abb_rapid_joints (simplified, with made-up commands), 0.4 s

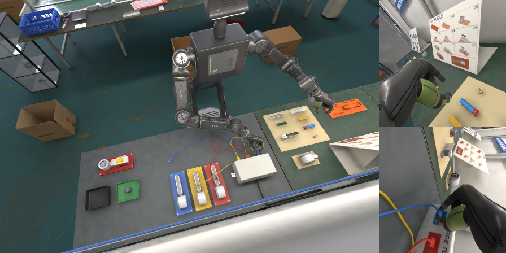R joints 48 14 -72 88 21 -39 -25, 546 92 52, 73 1 -68, 3 100 4, 3, tips 15 33 124, 16 58 126, 6 45 62, -10 43 56, -22 42 51. L joints 6 52 3 119 7 -93 72, 452 494 161, 28 17 -95, -47 -83 -29, 16, tips 15 -25 124, 15 -69 125, 6 -43 74, -10 -40 66, -21 -39 60. Torso joints 434. Base. Camera 823 -314 1043, -49 6 -87, 24 97 -7
T_ROB_R: MoveAbsJ [48.4,14.2,-72.0,87.9,21.2,-39.4,-24.7], v10, fine, tool0;
T_ROB_R: g_MoveTo 3.1;
T_ROB_R: Set_thumb [15.2,33.4,124.3];
T_ROB_R: Set_index [15.8,58.0,125.6];
T_ROB_R: Set_middle [6.3,44.9,62.4];
T_ROB_R: Set_ring [-9.9,42.7,56.1];
T_ROB_R: Set_little [-21.9,41.7,51.1];
T_ROB_L: MoveAbsJ [5.8,51.8,3.1,118.9,7.2,-92.5,71.6], v10, fine, tool0;
T_ROB_L: g_MoveTo 15.9;
T_ROB_L: Set_thumb [15.2,-25.0,124.3];
T_ROB_L: Set_index [15.3,-68.8,125.4];
T_ROB_L: Set_middle [6.3,-43.1,73.8];
T_ROB_L: Set_ring [-9.8,-40.2,66.2];
T_ROB_L: Set_little [-21.1,-39.2,59.6];
Set_torso [433.9];
Set_base [0.0,0.0,0.0];

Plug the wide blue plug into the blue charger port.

T_ROB_R: MoveAbsJ [49.3,14.2,-72.1,86.2,22.3,-38.4,-25.6], v30, fine, tool0;
T_ROB_R: g_MoveTo 0.0;
T_ROB_R: Set_thumb [18.2,59.0,114.4];
T_ROB_R: Set_index [20.7,33.1,114.6];
T_ROB_R: Set_middle [6.2,44.8,62.7];
T_ROB_R: Set_ring [-10.0,42.8,55.7];
T_ROB_R: Set_little [-21.5,41.7,51.2];
T_ROB_L: MoveAbsJ [6.1,51.7,2.8,118.7,7.1,-92.6,71.5], v10, fine, tool0;
T_ROB_L: Set_thumb [15.0,-24.3,124.3];
T_ROB_L: Set_index [15.3,-68.3,125.3];
T_ROB_L: Set_middle [6.3,-43.3,74.0];
T_ROB_L: Set_little [-21.7,-39.3,59.1];
Set_base [0.0,-0.2,0.0];
